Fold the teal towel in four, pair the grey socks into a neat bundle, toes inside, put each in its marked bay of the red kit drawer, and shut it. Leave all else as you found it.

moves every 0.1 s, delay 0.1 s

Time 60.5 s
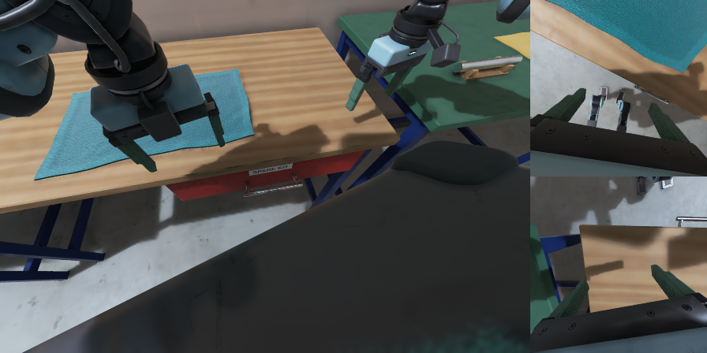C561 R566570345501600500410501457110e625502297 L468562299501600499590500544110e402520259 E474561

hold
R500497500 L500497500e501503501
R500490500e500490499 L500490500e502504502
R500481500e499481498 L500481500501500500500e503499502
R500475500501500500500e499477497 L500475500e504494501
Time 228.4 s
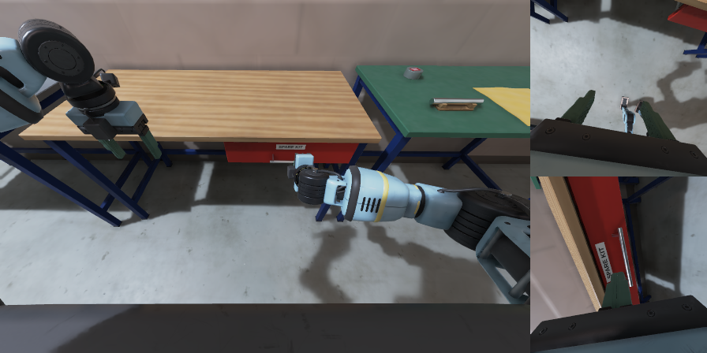C552 R533614356500556583500583444013e606570283 L424576330500600500600500500080e374531271 E500552

R529480460487500499535e533477486
R529481460487500500539e532476484
R528482461488501500500
R524484465489501499516
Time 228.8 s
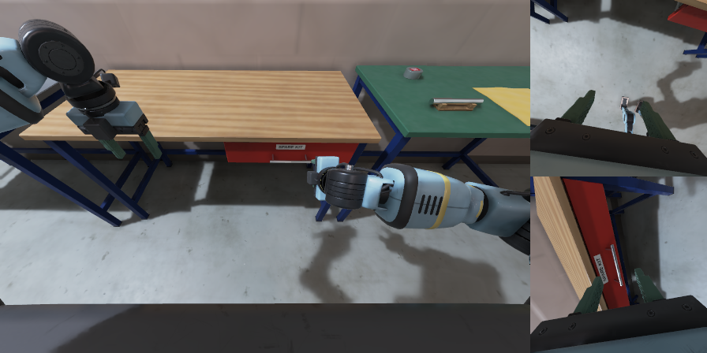C552 R545605340500570572500572430071e620561276 L424576330500600500600500500080e374531272 E500552

R517489475492500499500
R511493484495500500500
R506497492497500500500
hold
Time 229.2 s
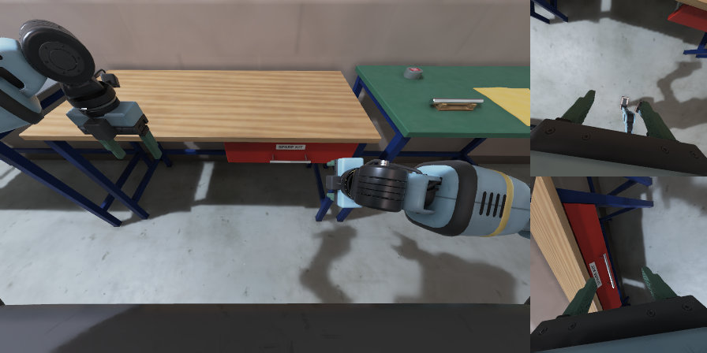C552 R551600330500576565500565424080e625557272 L424576330500600500600500500080e374531272 E500552

hold
hold
hold
hold
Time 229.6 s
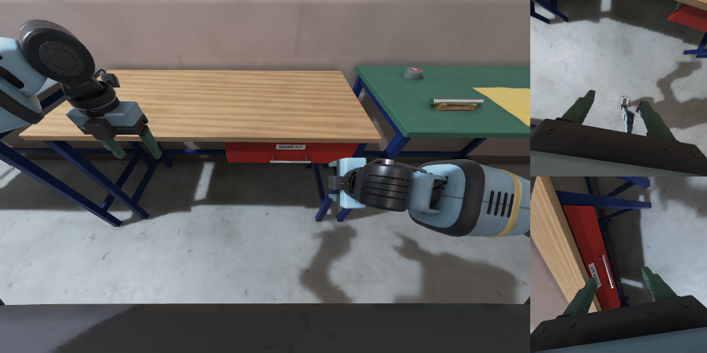C552 R552600330500577564500564423080e625557272 L424576330500600500600500500080e374531272 E500552

hold
hold
hold
hold
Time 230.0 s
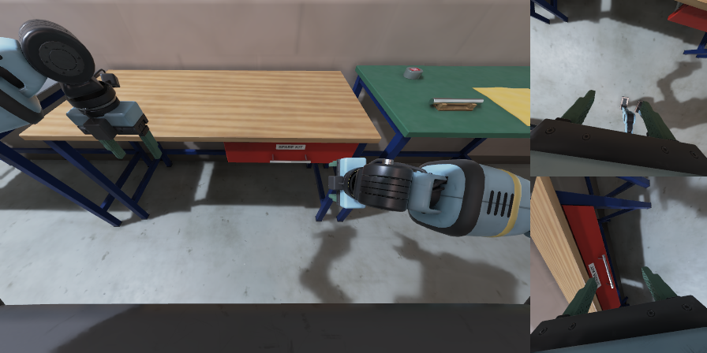C552 R552600330500577564500564423080e625557272 L424576330500600500600500500080e374531272 E500552

done
